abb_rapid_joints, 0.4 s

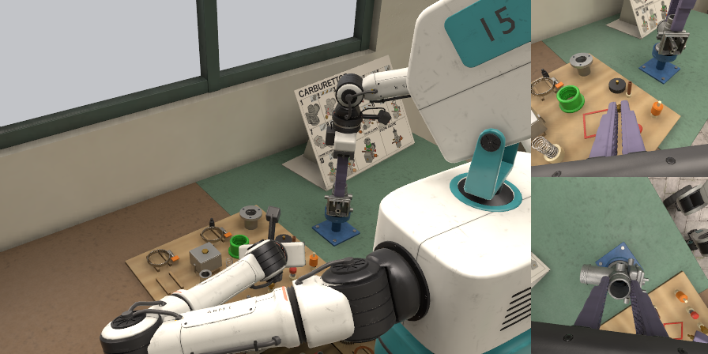R joints 114 16 -121 76 -61 74 -2, 535 -100 141, 1 1 -100, -79 62 0, 34. L joints 61 67 -87 135 -155 40 62, 456 117 86, 63 -50 -59, -54 -83 13, 7. Torso joints 386. Base. Camera -355 613 914, 73 -41 -55, -49 -87 1
T_ROB_R: MoveAbsJ [113.7,16.3,-121.1,76.1,-61.1,73.7,-2.3], vmax, fine, tool0;
T_ROB_R: g_MoveTo 34.3;
T_ROB_L: MoveAbsJ [61.1,66.5,-87.0,134.6,-155.2,39.6,62.0], vmax, fine, tool0;
T_ROB_L: g_MoveTo 6.8;
Set_torso [386.3];
Set_base [0.0,0.0,0.0];

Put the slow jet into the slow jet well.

T_ROB_R: MoveAbsJ [113.7,16.3,-121.1,76.1,-61.0,73.7,-2.4], vmax, fine, tool0;
T_ROB_R: g_MoveTo 0.1;
T_ROB_L: MoveAbsJ [45.3,61.5,-74.1,134.5,-163.8,41.7,63.7], vmax, fine, tool0;
T_ROB_L: g_MoveTo 0.0;
Set_base [-0.1,-0.1,0.0];
